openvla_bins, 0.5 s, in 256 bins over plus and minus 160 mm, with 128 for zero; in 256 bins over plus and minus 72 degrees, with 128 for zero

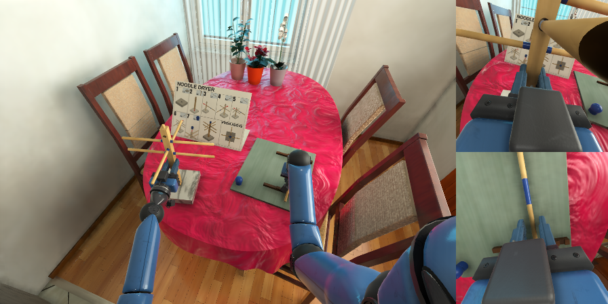R 279 124 923, 15 43 89, 91 29 -29, 28. L -219 41 832, 12 -71 69, 99 8 -9, 23. Base. Head -14 45. Camera 782, 0 -71 -70

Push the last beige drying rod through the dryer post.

130 133 137 128 128 128 1 128 128 128 128 128 128 0 128 128 128 128 128
